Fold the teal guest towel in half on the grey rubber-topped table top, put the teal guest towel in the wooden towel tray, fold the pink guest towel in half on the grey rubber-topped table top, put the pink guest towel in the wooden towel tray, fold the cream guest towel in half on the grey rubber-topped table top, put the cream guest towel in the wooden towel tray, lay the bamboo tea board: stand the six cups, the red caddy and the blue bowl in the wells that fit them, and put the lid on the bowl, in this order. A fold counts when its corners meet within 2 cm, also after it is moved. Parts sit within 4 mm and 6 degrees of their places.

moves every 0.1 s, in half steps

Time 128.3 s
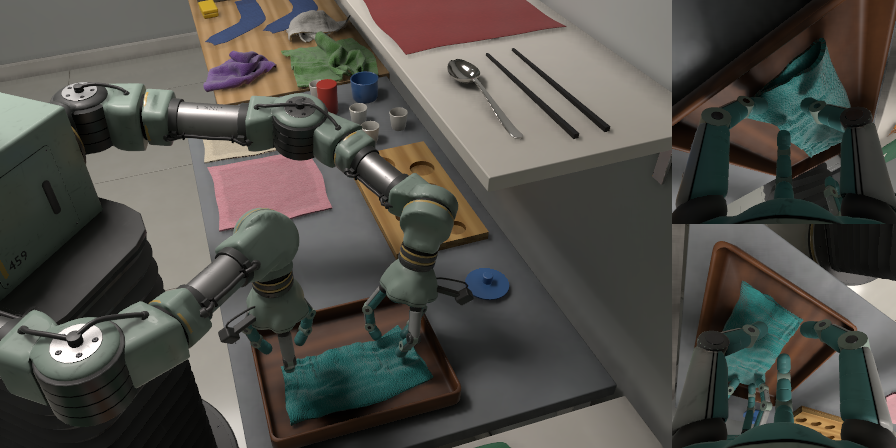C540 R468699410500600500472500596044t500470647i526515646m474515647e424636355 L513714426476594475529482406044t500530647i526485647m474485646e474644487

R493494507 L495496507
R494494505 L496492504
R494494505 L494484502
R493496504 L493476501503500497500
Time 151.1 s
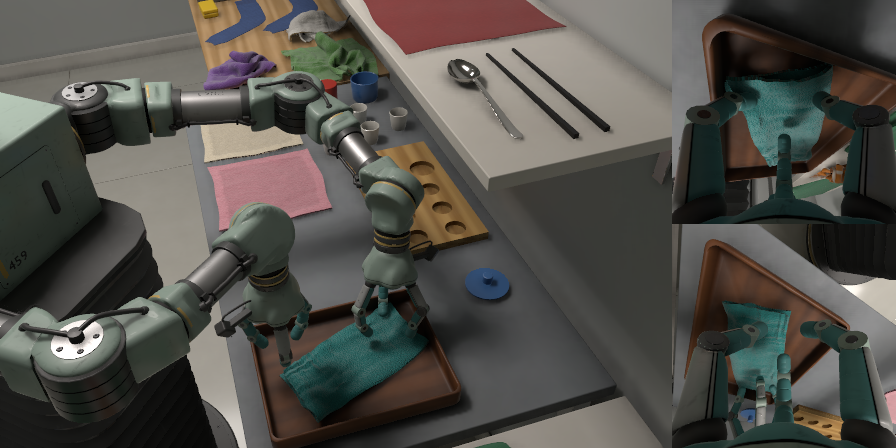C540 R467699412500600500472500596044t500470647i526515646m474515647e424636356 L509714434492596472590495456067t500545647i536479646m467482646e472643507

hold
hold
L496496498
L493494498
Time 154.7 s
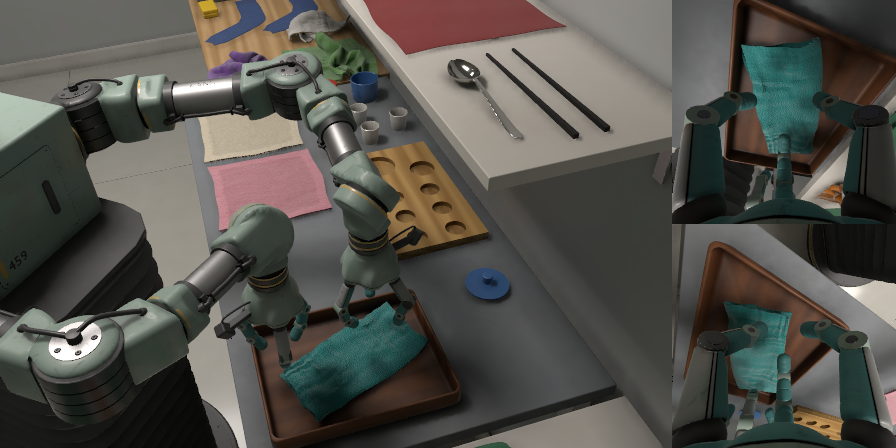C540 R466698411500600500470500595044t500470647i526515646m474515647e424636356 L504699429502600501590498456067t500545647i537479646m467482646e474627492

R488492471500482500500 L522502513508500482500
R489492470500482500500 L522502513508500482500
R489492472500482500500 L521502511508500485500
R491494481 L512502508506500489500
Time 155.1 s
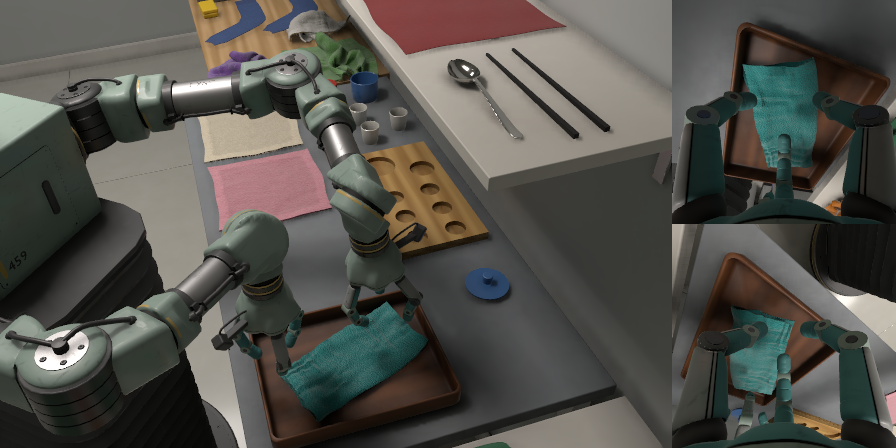C540 R465698407500600500461500592044t500470647i526515646m474515647e423634352 L508699431511599505589492455067t500545647i537479646m467482646e474626492

hold
L501498501
hold
hold
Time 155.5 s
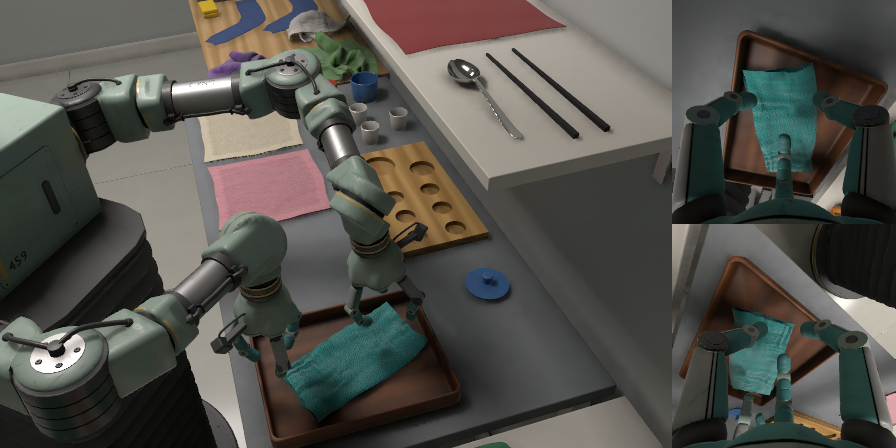C540 R465697406500600500459500591044t500470647i526515646m474515647e422634350 L509700431513599506589491455067t500545647i537479646m467482646e474626492

hold
R495496494500496500500 L488496495
R491498487500490500500 L476496491499498501500
R482498473501482499500 L457496485497498503500
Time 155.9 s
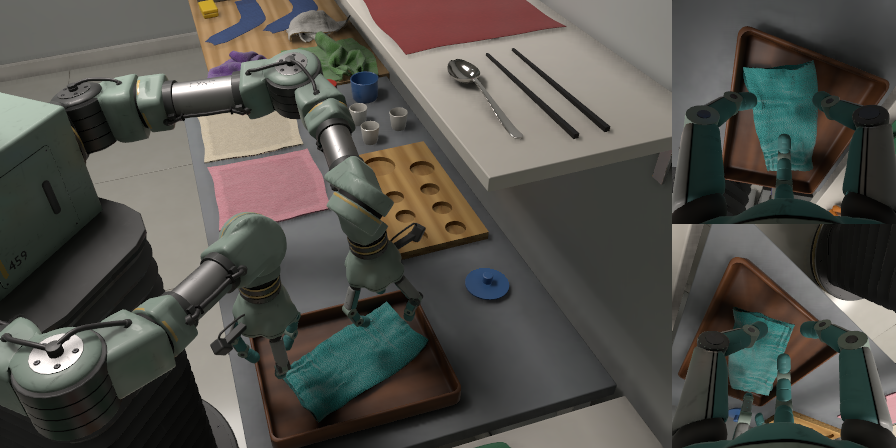C540 R464697405500600500457500590044t500470647i526515646m474515647e422634350 L507700431513599506589491456067t500545647i537479646m467482646e474626491

R474500462501474499500 L440496478497498505500
R468500451500466500500 L424496471497498505500
R464500444500460500500 L414494466498498507500
R462500442500458500500 L407494465497498508500
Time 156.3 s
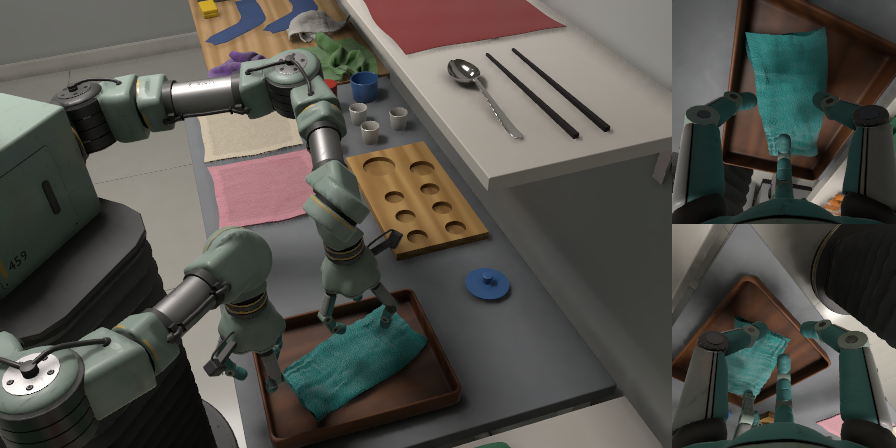C540 R460698398500600500441500581044t500470647i526515646m474515647e418633343 L496699427510599504590493457067t500545647i537479646m467482646e474626492

R461500441500456500500 L406494466497498508500
R461500441500456500500 L406496466497498508500
R461500441500458500500 L406494466495498507500
R463500440500458500500 L406496466495498507500
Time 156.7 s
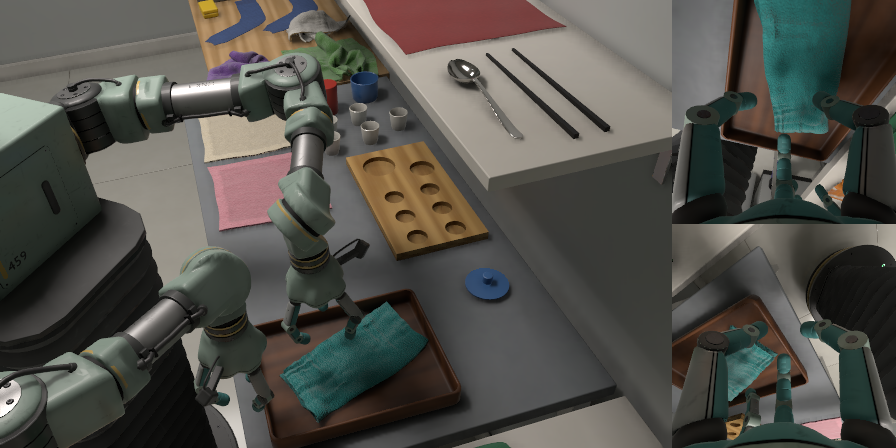C540 R454698389500600500424500565044t500470647i526515646m474515647e412631334 L482699422506600502591496458067t500545647i537479646m467482646e474626489

R464498441500458500500 L406494466495498507500
R464500444500458500500 L410496468497498508500
R466500450500462500500 L417496469497498508500
R473500460500470500500 L433496476
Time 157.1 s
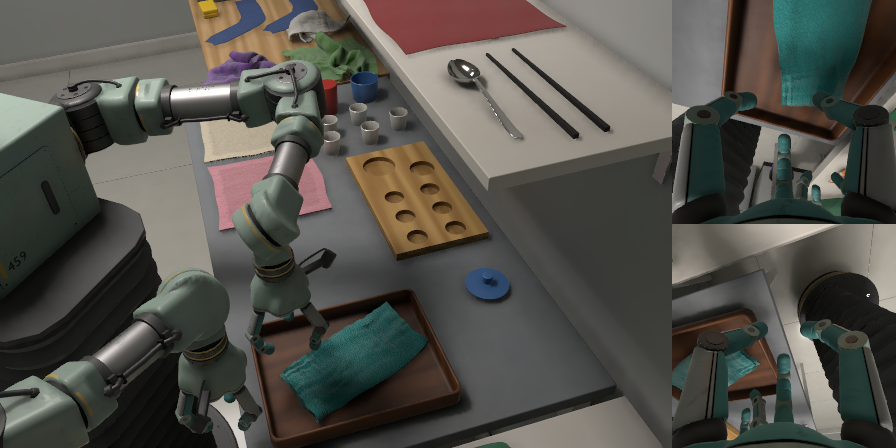C540 R448699380500600500412500547044t500470647i526515646m474515647e406630327 L468699417502600500591499459067t500545647i537479646m467482646e474628486

R479498470500478500500 L453496483
L471496491
R493498493
hold
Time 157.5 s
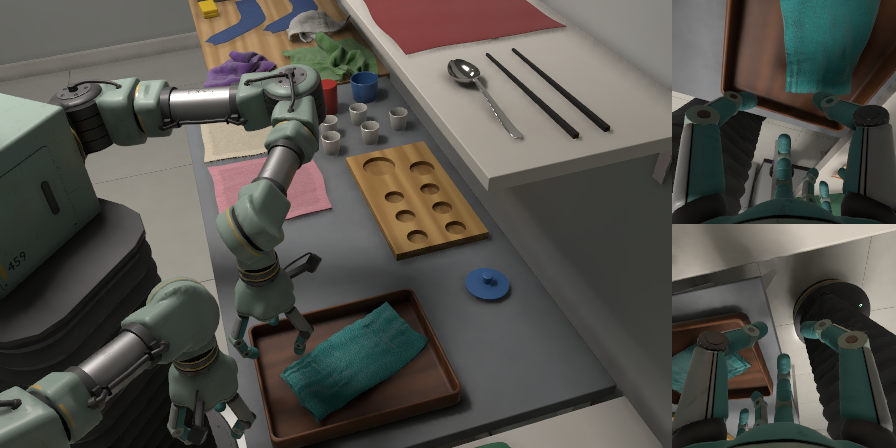C540 R447699377500600500409500541044t500470647i526515646m474515647e403629324 L463698415501600500591499459067t500545647i537479646m467482646e474628483

hold
hold
hold
hold
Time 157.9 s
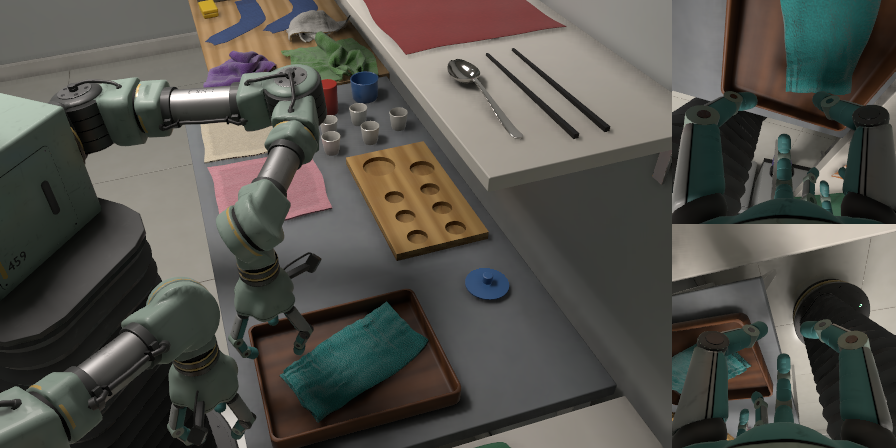C540 R447699377500600500409500541044t500470647i526515646m474515647e403629323 L463698415501600500591500459067t500545647i537479646m467482646e474628483

L499498501
hold
R500498503
hold
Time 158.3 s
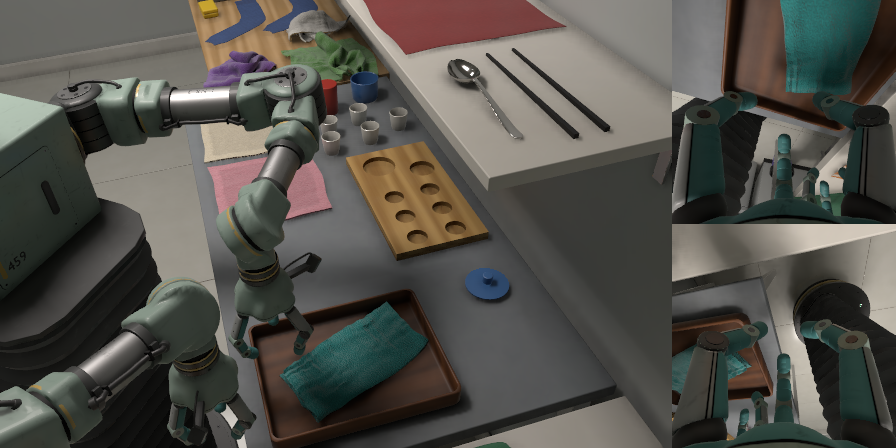C540 R447699377500600500409500541044t500470647i526515646m474515647e403629323 L463698415501600500591499459067t500545647i537479646m467482646e474628483

L499498501
hold
hold
L499498501 B499502503
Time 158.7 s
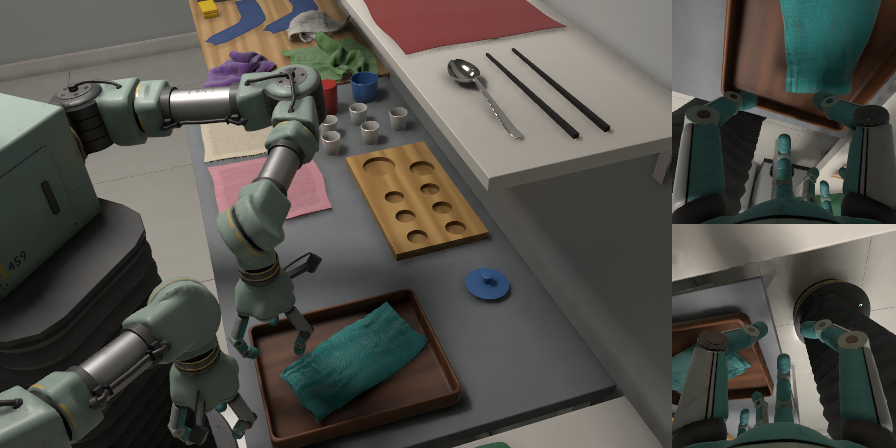C540 R447699378500600500409500541044t500470647i526515646m474515647e403629324 L463698415501600500591499459067t500545647i537479646m467482646e474628483

B497508511
R497496503 B493518524
B489528538
B484537550
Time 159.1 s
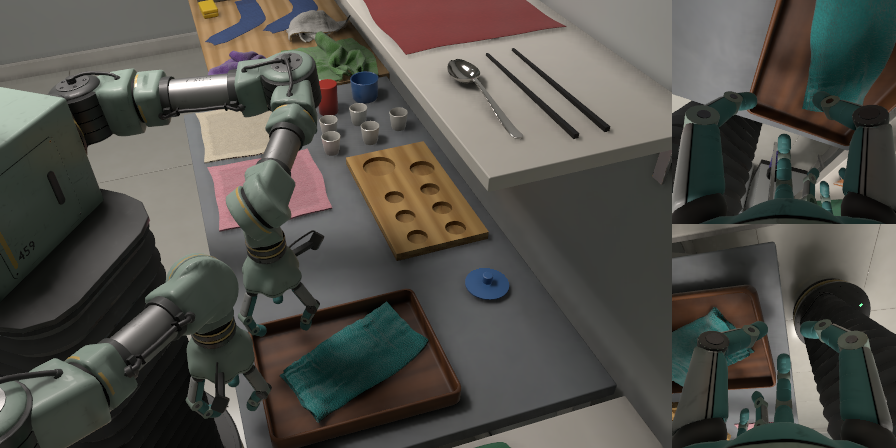C540 R452699393500600501406500533044t500470647i526515646m474515647e410629334 L465699431501600501594500466067t500545647i537479646m467482646e472628498

B481544561
B478550569
B475554576
B473557580
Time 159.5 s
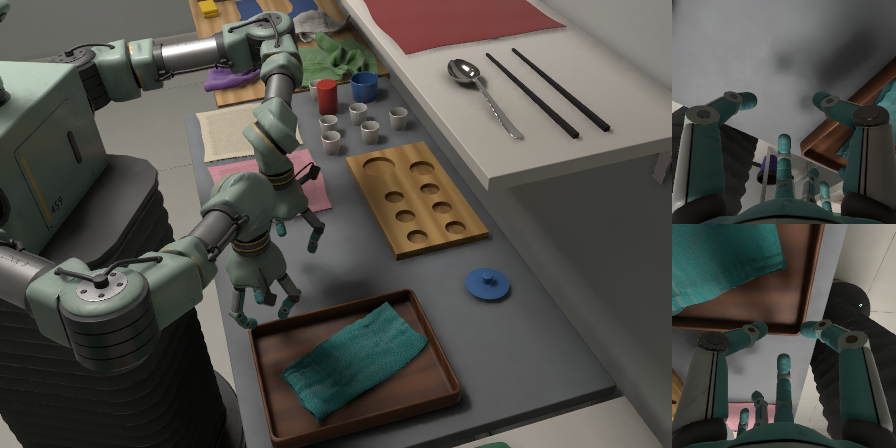C540 R459699437500600500401500514044t500470647i526515646m474515647e429629368 L465699478500600500599500486067t500545647i537479646m467482646e459628540

B473558582
B473558582
B474556579
B476553574
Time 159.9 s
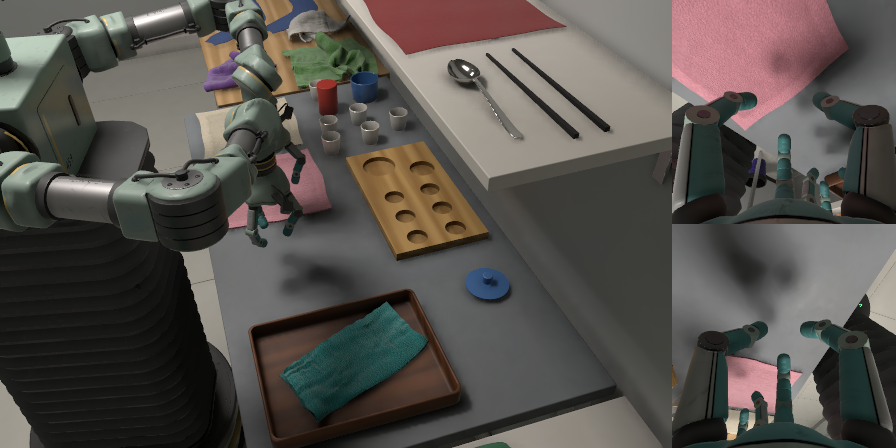C540 R456699487500600500400500491044t500470647i526515646m474515647e442629413 L452699528500600500600500508067t500545647i537479646m467482646e432628588

L497498497500500500500 B479548566
B482541557
B486533546
B490524534
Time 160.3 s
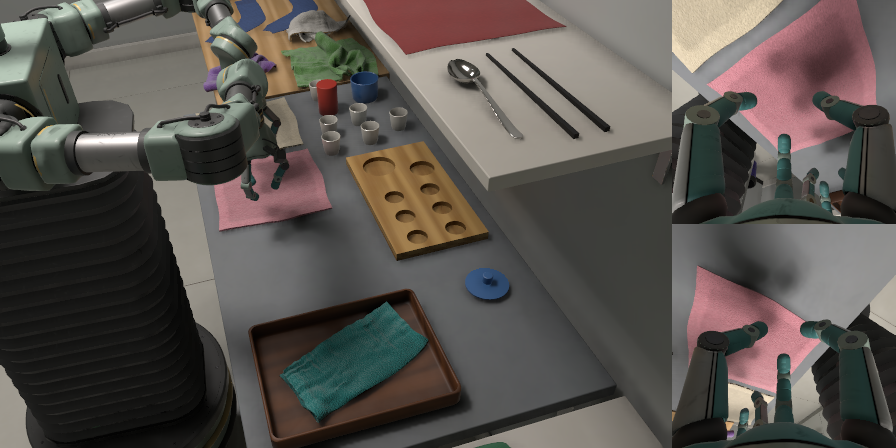C540 R447698520500600500403500476044t500470647i526515646m474515647e445629447 L437699560501600500597500524067t500545647i537479646m467482646e406629618

B494515521
hold
hold
hold
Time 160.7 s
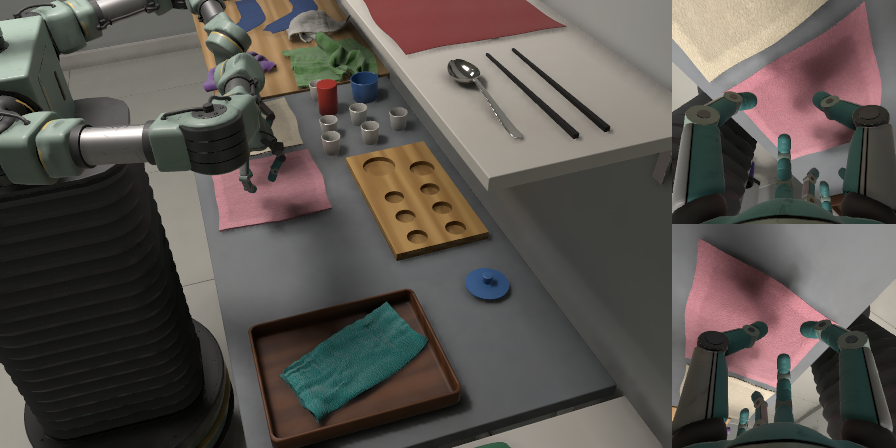C540 R446699524500600500403500474044t500470647i526515646m474515647e445629455 L435699564500600500597500526067t500545647i537479646m467482646e400629624

hold
hold
hold
hold
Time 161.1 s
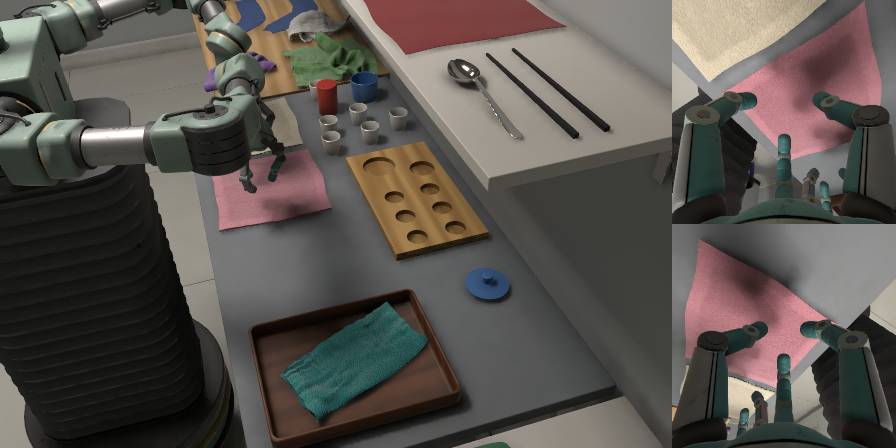C540 R445698525500600500403500474044t500470647i526515646m474515647e445629455 L435699564500600500597500526067t500545647i537479646m467482646e400629624

hold
hold
Lt500508500i492505500m507503501
Li495503502m506503502
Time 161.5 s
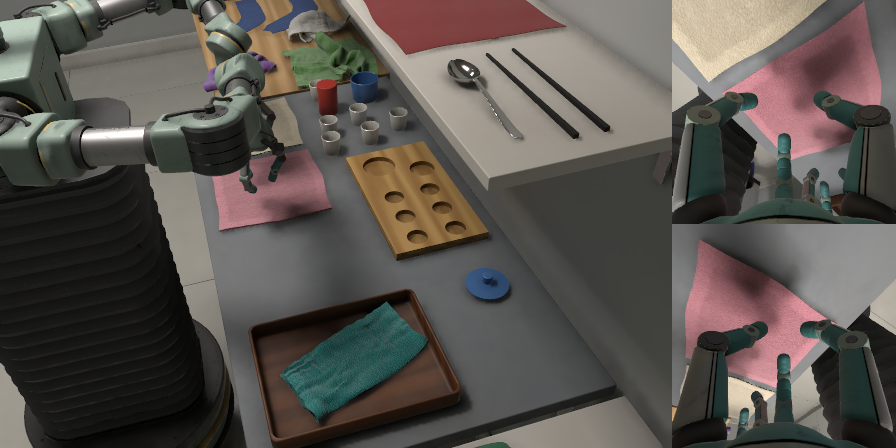C540 R446699524500600500403500474044t500470647i526515646m474515647e445629455 L435699564500600500597500526066t500548647i534480647m470483647e400629624

Li495503502
Li495503502m506503502
Li494503502m506503502
Li494503502m506504501
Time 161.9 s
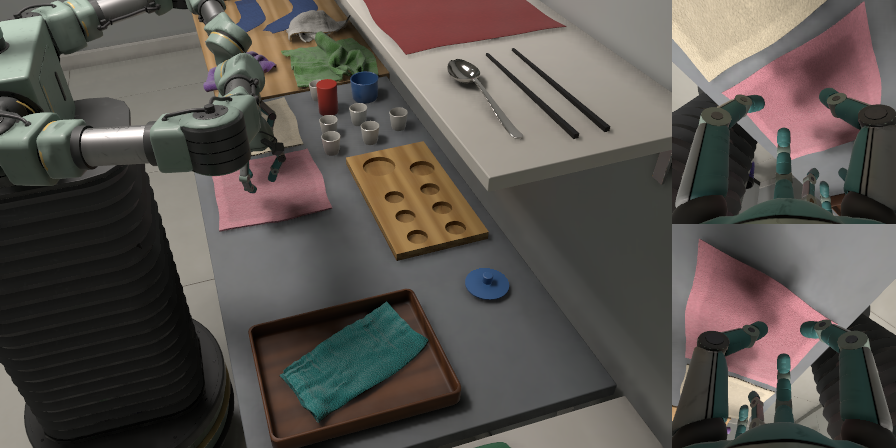C540 R445699525500600500403500474044t500470647i526515646m474515647e445629455 L435699564500600500597500526059t500552647i528483649m476486649e400629624

Li493504500m508505499
Li491505499m509506498
Li491506499m510505498
Li491505499m508505498
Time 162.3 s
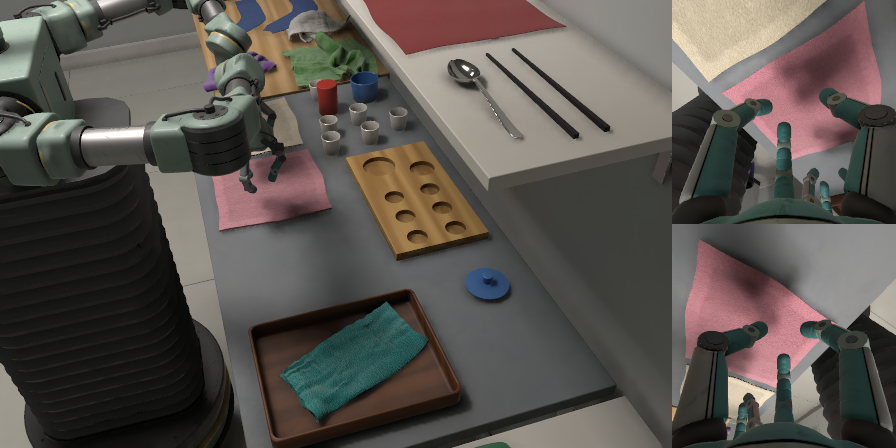C540 R445699524500600500403500474044t500470647i526515646m474515647e445629455 L435699564500600500597500526045t500552647i519489649m486492648e400629624

Li491505498
Li492505498m503502499
hold
Li497502499
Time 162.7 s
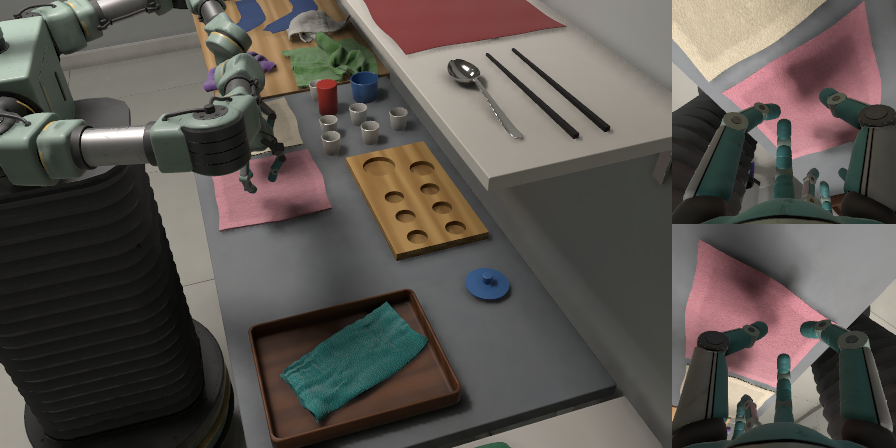C540 R446699524500600500403500474044t500470647i526515646m474515647e445629455 L435699564500600500597500526036t500552647i511494647m489494647e400629624

Rt500489499i494497501m507496500
Rt500485500m506497501
Rt500485500i494497501m506497501
Rt500486500i494497501m506497501
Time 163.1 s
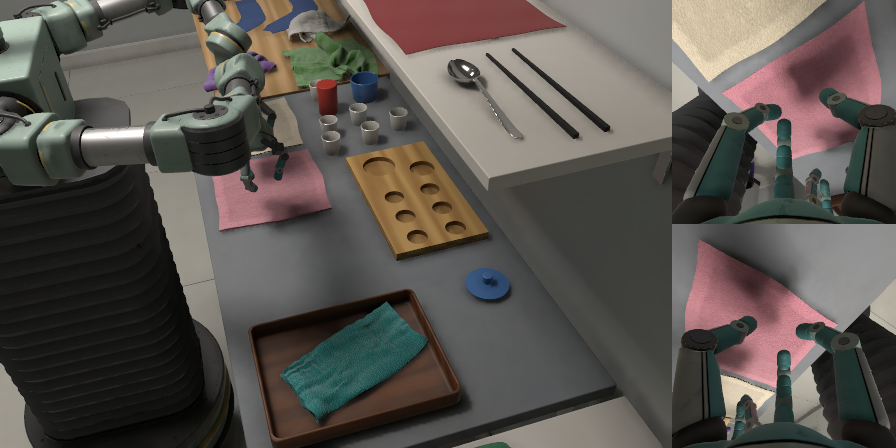C540 R446699524500600500403500474045t500456647i521512647m480512648e445629455 L435699564500600500597500526035t500552647i511494647m489494647e400629624

Ri494497501m506497501
Ri493496500m507496500
Ri492495499m508495499
Rt500499500
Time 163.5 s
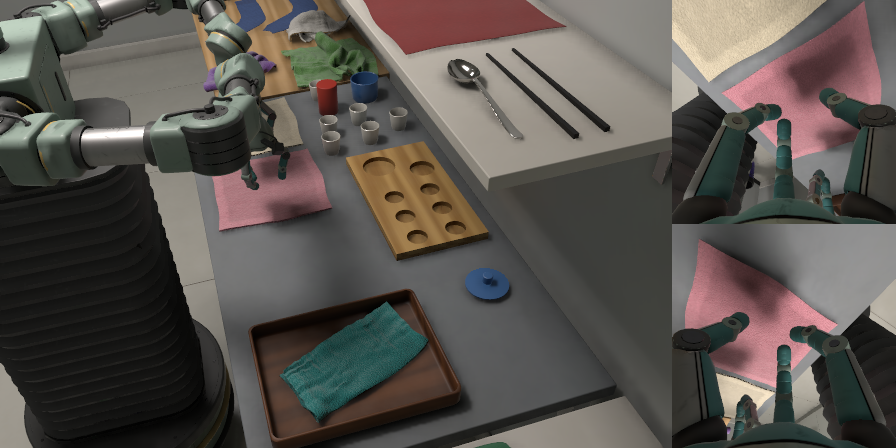C540 R445699524500600500403500474038t500448647i513507648m487507648e445629455 L435699564500600500597500526035t500552647i511494647m489494647e400629624

Rm504498499
hold
hold
R495512507 L495512507
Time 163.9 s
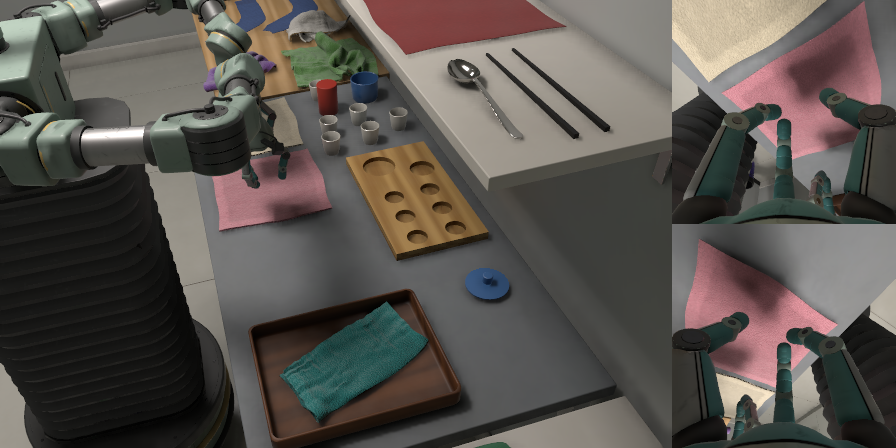C540 R445699524500600500403500474035t500448647i510506647m490506647e445629455 L435699564500600500597500526035t500552647i511494647m489494647e400629624

R493528514500498500500 L492528512500498500500
R492552515 L491552514
R494566511 L492566509
R496574504 L496574504
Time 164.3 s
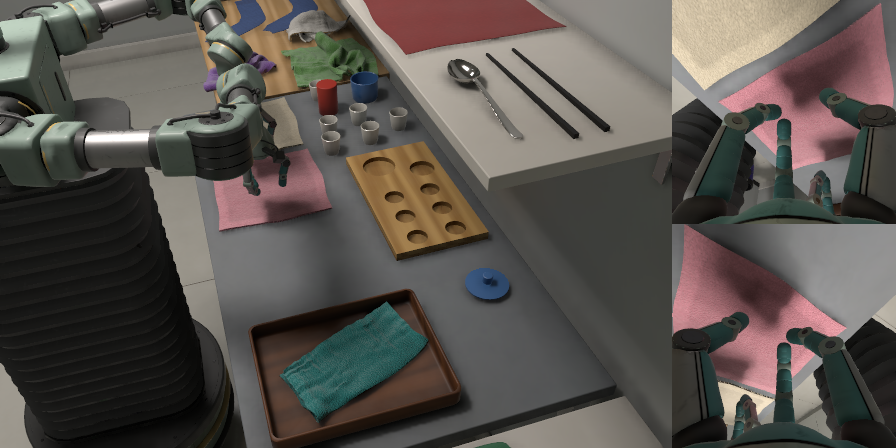C540 R445706527500600500404500473035t500448647i510506647m490506647e446633457 L434707566500600500596500527035t500552647i511494647m489494647e399633625

R499574499 L497572500
R497564497 L499562499
R499550499 L497550497
R497534500 L497536500
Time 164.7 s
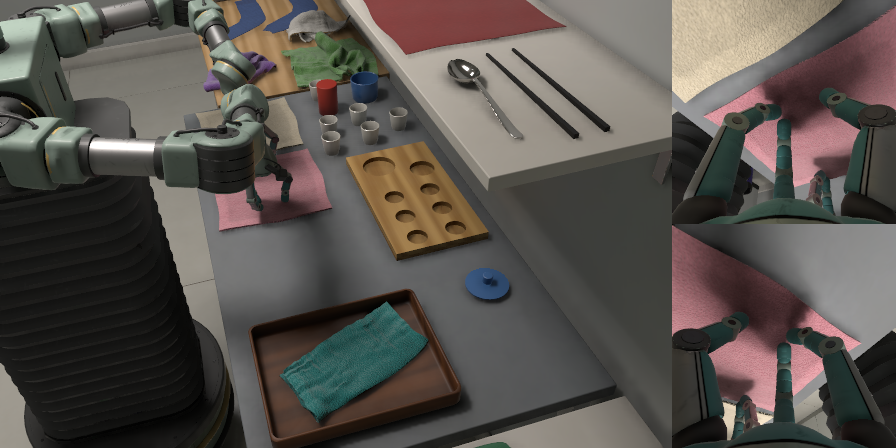C540 R445717526500600500404500473035t500448647i510506647m490506647e446640458 L434717566500600500596500527035t500552647i511494647m489494647e399640625

R497524500 L497524500
R497516500 L499516501
R497510500 L499510499
L499506499
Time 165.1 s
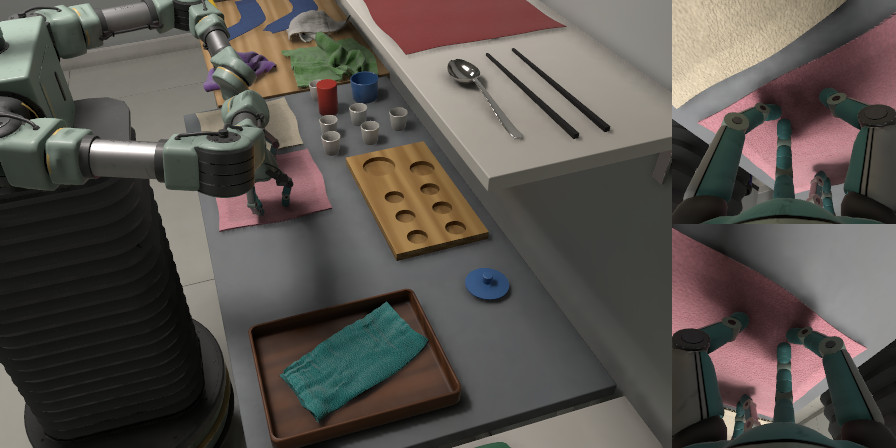C540 R445719527500600500404500473035t500448647i511506647m490506647e446642459 L434719566500600500596500527035t500552647i511494647m490494647e399642625

R499504499
hold
hold
Lt500483500
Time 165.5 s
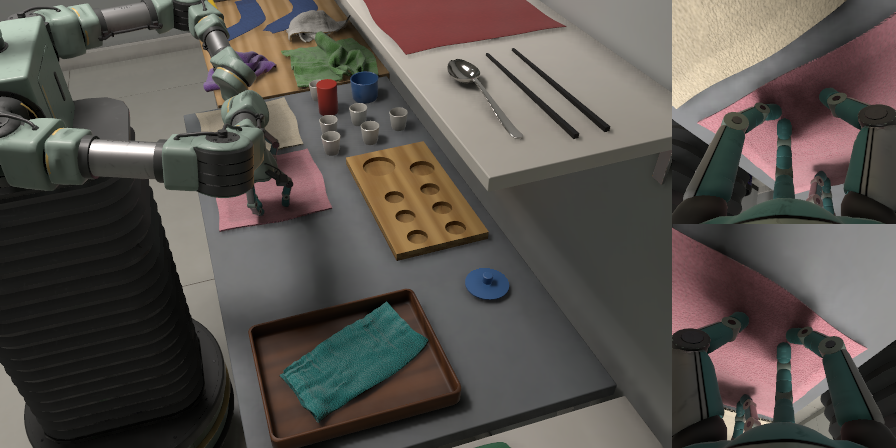C540 R445719527500600500404500473035t500448647i511505647m490506647e446643459 L434719566500600500596500527035t500552647i511494647m490494647e399642625

hold
Lt500484500
hold
hold
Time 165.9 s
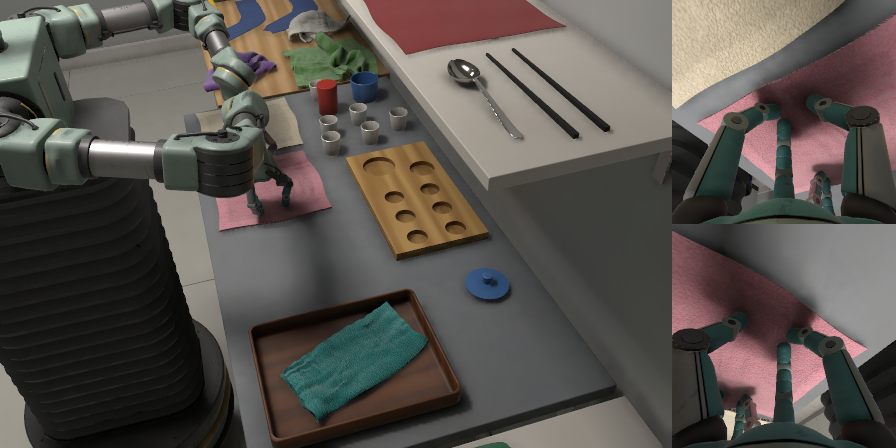C540 R445719527500600500404500473035t500448647i510506647m490506647e446643459 L434719566500600500596499527025t500537647i511494647m490494647e399642625

hold
hold
hold
hold
